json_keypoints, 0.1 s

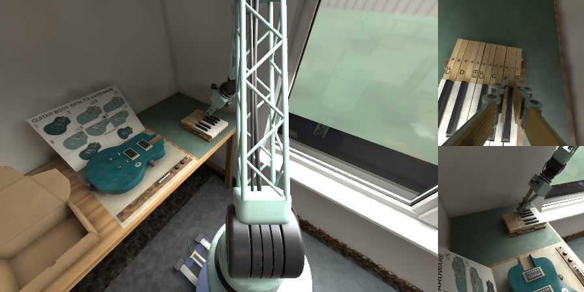R 637 -569 928, 57 -6 -82, -3 -100 6, 9. Base. Camera 28 145 1577, 42 -56 -72, -80 -60 0
{"arm": {"points": [568.3, -561.3, 1026.5, 637.1, -554.0, 927.4, 636.3, -583.0, 929.0]}, "base": [0.0, 0.0, 0.000]}

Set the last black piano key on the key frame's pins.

{"arm": {"points": [568.2, -561.2, 1025.7, 636.9, -558.3, 926.8, 636.3, -578.7, 928.0]}}
